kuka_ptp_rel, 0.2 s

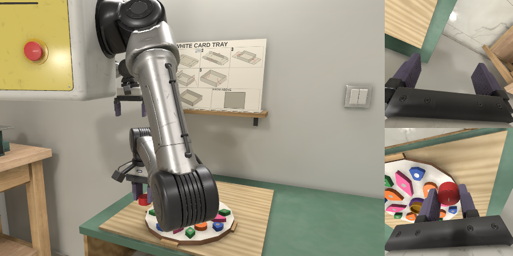R joints -34 18 -19 139 3 -101 44, 156 -198 953, 0 0 -100, 30 95 0, 36. L joints 73 7 -82 97 74 -98 88, 442 -76 1166, 0 0 -100, 0 100 0, 94. Torso joints 550. Base. Camera -552 -378 1290, 98 6 -18, 6 -100 1

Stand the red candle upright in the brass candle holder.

R: PTP_REL {A1 0.56, A2 3.77, A3 7.78, A4 -0.20, A5 8.37, A6 -0.16, A7 -2.43}
R: GRIP(0.4)
L: PTP_REL {A1 0.01, A2 -0.04, A3 0.00, A4 -0.06, A5 -0.01, A6 0.02, A7 -0.02}
